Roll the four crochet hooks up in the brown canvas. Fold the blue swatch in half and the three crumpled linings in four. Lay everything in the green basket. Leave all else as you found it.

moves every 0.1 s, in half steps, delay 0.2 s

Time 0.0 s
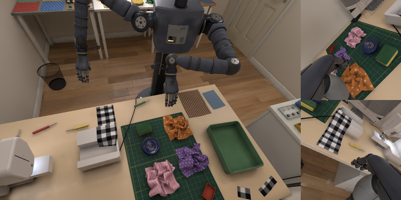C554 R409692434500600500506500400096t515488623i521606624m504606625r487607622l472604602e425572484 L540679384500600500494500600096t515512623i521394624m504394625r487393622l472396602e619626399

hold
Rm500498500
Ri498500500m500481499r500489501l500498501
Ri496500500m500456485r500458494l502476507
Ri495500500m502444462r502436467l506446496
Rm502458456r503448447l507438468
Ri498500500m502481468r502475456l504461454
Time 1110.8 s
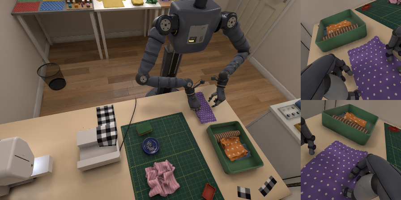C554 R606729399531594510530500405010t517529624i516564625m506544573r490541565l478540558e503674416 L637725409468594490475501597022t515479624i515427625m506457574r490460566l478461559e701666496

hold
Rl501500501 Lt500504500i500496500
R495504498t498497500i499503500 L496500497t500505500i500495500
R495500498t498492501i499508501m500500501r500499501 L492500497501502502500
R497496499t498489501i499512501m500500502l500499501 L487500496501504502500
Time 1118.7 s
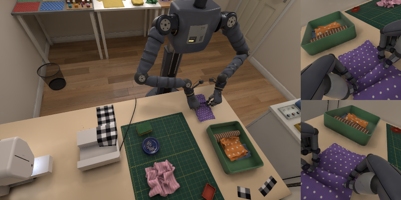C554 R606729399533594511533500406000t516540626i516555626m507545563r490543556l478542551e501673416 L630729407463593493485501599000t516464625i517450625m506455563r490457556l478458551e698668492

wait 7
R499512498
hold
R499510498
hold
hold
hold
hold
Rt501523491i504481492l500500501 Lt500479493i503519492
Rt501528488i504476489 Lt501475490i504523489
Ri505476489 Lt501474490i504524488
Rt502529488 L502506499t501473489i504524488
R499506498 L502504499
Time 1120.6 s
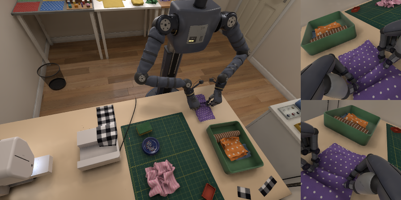C554 R606729399533594511533500406000t516541626i516555626m507545563r490543556l478542551e501673416 L630729407463593493485501599000t517464625i517450625m506455563r490457556l478458551e699668492

R499502498 L502500499
R499496498l501500500 L502492499
R499486498 L502484499
R500476500t501525490i504479491m500500499 L502476499t500480493i503518492
R500472500t500518494i503485495l500500499 L501472502t500486496i502512495
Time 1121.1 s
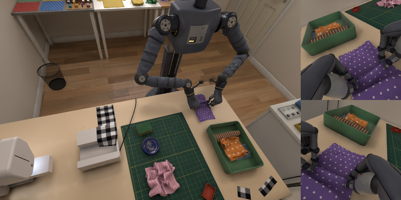C554 R606727399532594511533500406000t516541626i516555626m507545563r490543556l478542551e501673416 L631727407463593494485501599000t516464625i517450625m506455563r490457556l478458551e699667492

R500472500t500516495i502488496 L499470503
R500472500 L498472501
R500474500t500517494i502486495 L500476500
R498478501 L500480500
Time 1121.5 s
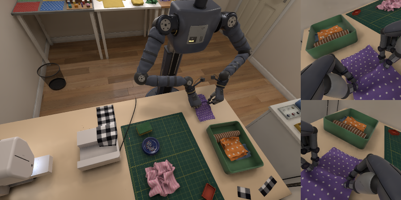C554 R606721399532594511533500406000t516540626i516555626m507545562r490543556l478542550e501672415 L631721407463593494485501599000t516463625i517449625m506455563r490457556l478458551e701665492

R498484501 L500484500
R500490500e500490491 L500488500
Ri501486495e501492493
hold
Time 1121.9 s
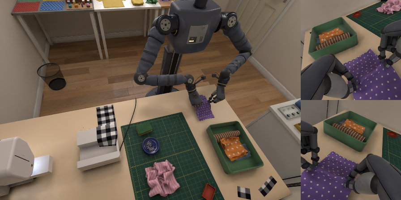C554 R606717399532594511533500406000t517540626i517555626m507545562r490543556l478542550e500670413 L631717407463593494485501599000t516463625i517449625m506455563r490457556l478458551e702664492

hold
hold
hold
hold
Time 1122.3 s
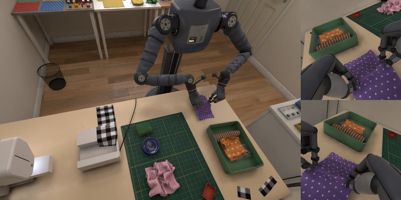C554 R606717399532594511533500406000t516540626i516555626m507545562r490543556l478542550e501670413 L631717407463593494485501599000t516463625i517449625m506455563r490457556l478458551e702664492

R500496500 L500496500
R502490499 L502492499
R504484500 L504484498
R504480500 L506478499
R504474500 L506474499
R504470500 L506470499
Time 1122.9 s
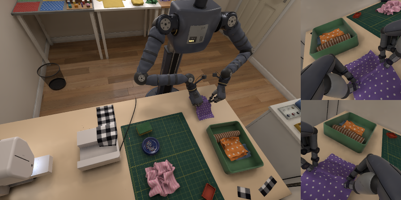C554 R606715399532594511533500406000t516540626i516555626m507545562r490543556l478542550e501669412 L631715407463593494485501599000t516463625i517449625m506455563r490457556l478458551e703662491

R506468499 L508468498
R506468499 L506468499
R504472500 L506472499
R504478500 L506478499
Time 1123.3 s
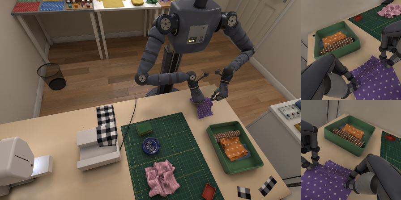C554 R607709399532594511533500406000t516540626i516555626m507545562r490543556l478542550e502669411 L633709406463593494485501599000t516463625i517449625m506455563r490457556l478458551e704660491

R503482501 L504484500
R503488501 L503488501
hold
R500498500 L500498500
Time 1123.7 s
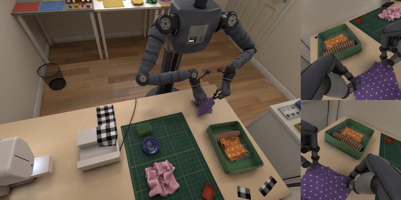C554 R608704399532594511533500406000t516540626i516555626m507545562r490543556l478542550e504668409 L634704406463593494485501599000t516463625i517449625m506455563r490457556l478458551e706658491

hold
hold
hold
hold
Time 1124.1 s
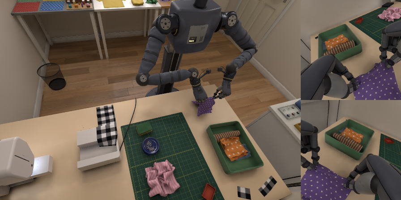C554 R608703399532594511533500406000t516540626i516555626m507545562r490543556l478542550e504668409 L634703406463593494485501599000t516463625i517449625m506455563r490457556l478458551e706658491

hold
R502492499 L504492498
R505484497497500499500e505490488 L507484496497502499500e509486495
R509478495497498499500e509490486 L508478494e512482496
R510476493497498499500e510492488 L510476493497502499500
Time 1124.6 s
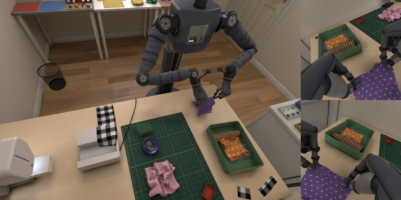C554 R608703399532594511533500406000t516540626i516555626m507545562r490543556l478542550e504667409 L634703406463593494485501599000t516463625i517449625m506455563r490457556l478458551e706657491

R511472490497498499500 L511474490495502498500
R511470487495500498500 L512472489
R513470486495500498500 L513470486496502500500
R515470485495498498500 L514470484495502498500
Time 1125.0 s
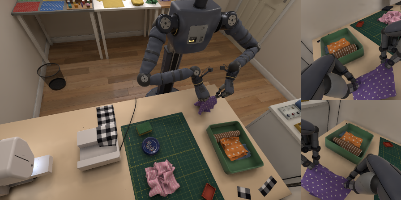C554 R611697397533594509534497406000t516540626i516555626m507545562r490543556l478542550e507665405 L636697404464593491487504599000t516463625i517449626m506455563r490457556l478458551e709653490

R515470481495498498500 L512472480495502498500
R514472479493500499500 L512472480495502498500
R513474477492500497500 L513472477492502497500
R512474476492500497500 L514474475489500497500
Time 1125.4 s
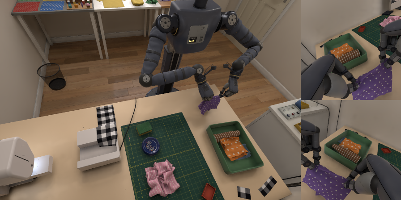C554 R614691393534594505535493407000t516540626i516555626m507545562r490543556l478542550e510663403 L639691400465593488488508599000t516463625i517449626m506455563r490457556l478458551e710650488

R514474475490500498500 L515476472490500498500
R515476472489500497500e510484486 L515476472490500498500
R514478470489500497500 L515478472490500498500
R513480468492500497500 L512480471490500498500
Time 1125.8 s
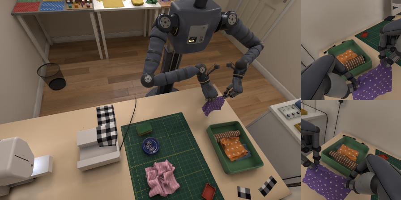C554 R616686389535594500535487407000t516540626i516555626m507545562r490543556l478542550e512662401 L642686395466593483489514598000t516463625i517449626m506455563r490457556l478458551e710649487

R512482471492500497500 L512482471492500497500
R511484474492500497500 L512484471492500497500
R509488475492500497500 L509486475492500497500
R509490477 L508490480
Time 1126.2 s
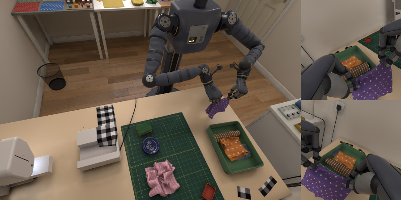C554 R620681381537593493535479408000t516540626i516555626m507545562r490543556l478542550e514659398 L645681388468592476489521597000t516463625i517449626m506455563r490457556l478458551e710649485

R505494488497500499500 L505494488497498499500
R501498497
hold
hold
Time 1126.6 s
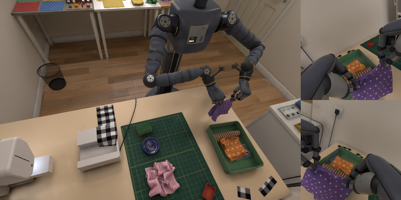C554 R621679377537592490535476409000t516540626i516555626m507545562r490543556l478542550e515658398 L647679384469591473489525596000t516463625i517449626m506455563r490457556l478458551e710649484

hold
hold
hold
hold
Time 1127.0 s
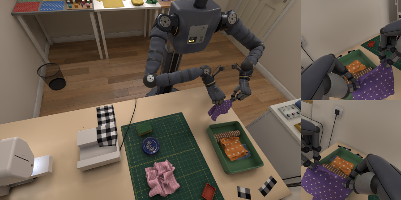C554 R621679377538592490535476409000t516540626i516555626m507545562r490543556l478542550e515658398 L647679384469591473489525596000t516463625i517449626m506455563r490457556l478458551e710649484

hold
hold
hold
R498498501501500502500 L497500504501502502500
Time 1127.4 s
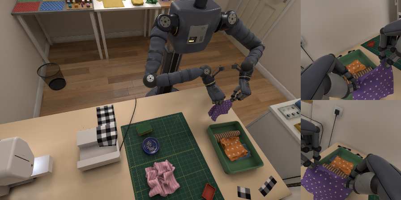C554 R621679377538592490534476409000t516540626i516555626m507545562r490543556l478542550e515658398 L647679384469591473489525596000t516463625i517449626m506455563r490457556l478458551e710649484

R496496505502500504500 L496502505500500504500
R493494508501500506500 L493504508502500508500
R492494511503500510500 L490508512503500510500
R490492512504498512500 L490510514502500512500
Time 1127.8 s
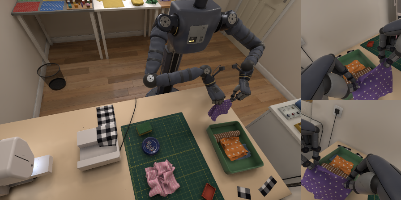C554 R621679378536593491535477409000t516540626i516555626m507545562r490543556l478542550e515657397 L646680385467590473488524596000t516463625i517449626m506455563r490457556l478458551e710649484

R489492513503498514500 L490514514502498517500
R489492513503500514500 L489514513503498519500
R492492511504500516500 L489514513504500516500e502498512
R495494507504498516500 L489516510504500516500e501498511
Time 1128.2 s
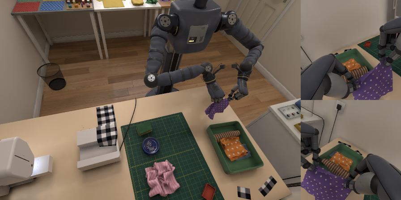C554 R618678381527596493537483409000t516540626i516555626m507545562r490543556l478542550e517655395 L643682388457587475485521597000t516463625i517449626m506455563r490457556l478458551e710650488

R496496505504498516500 L490516507502498517500e498504510
R497496504503500514500 L488518504500498518500
R501498502500500513500 L490518503499500516500
R503498501497498515500 L489520501498500517500
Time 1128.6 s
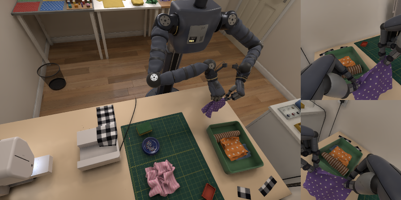C554 R616677382516599496540490409000t516540626i516555626m507545562r490543556l478542550e522652393 L640685390447582476482517597000t516463625i517449626m506455563r490457556l478458551e710651490

R503500501497498515500 L491522500496498518500
R503500501496498513500e522482491 L491520500495498516500
R502498499496498513500 L491520500495498516500
R503498501498498513500 L491520500496498513500
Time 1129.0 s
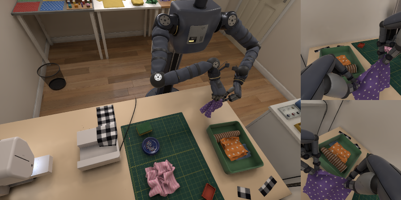C554 R617677382506600494541493409000t516540626i516555626m507545562r490543556l478542550e526649391 L638689390437574475480516597000t516463625i517449626m506455563r490457556l478458551e708654493

R503500501497498511500 L494518501497498511500
R503500501497500508500 L496512500497498508500
R503500501498500505500 L497508499499498507500
L499504498
